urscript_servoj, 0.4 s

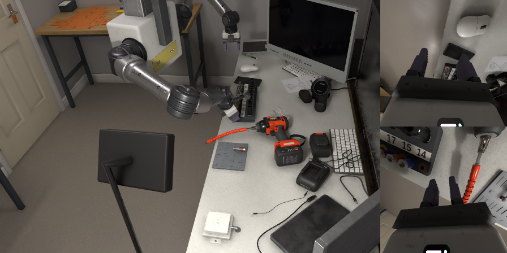R joints 84 22 -119 112 57 -43 55, 420 6 79, 14 37 -92, 77 -62 -14, 25. L joints 57 114 -89 137 77 -61 -45, 199 489 170, 0 0 -100, 95 32 0, 64. Torso joints 412. Base. Camera 993 -1182 1091, -45 64 -62, 86 49 -12
servoj([1.4742, 0.3808, -2.0760, 1.9536, 1.0026, -0.7559, 0.9639]) # right
rq_move(187) # right
servoj([0.9992, 1.9927, -1.5548, 2.3974, 1.3366, -1.0610, -0.7813]) # left
rq_move(82) # left
set_torso([0.412])
set_base([0.000, 0.000, 0.0000])

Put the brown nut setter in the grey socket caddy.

servoj([1.5495, 0.3525, -2.1113, 1.7946, 1.4861, -0.8522, 0.7280]) # right
servoj([0.9997, 1.9940, -1.5528, 2.3983, 1.3387, -1.0628, -0.7823]) # left
set_base([0.000, 0.000, -0.0002])
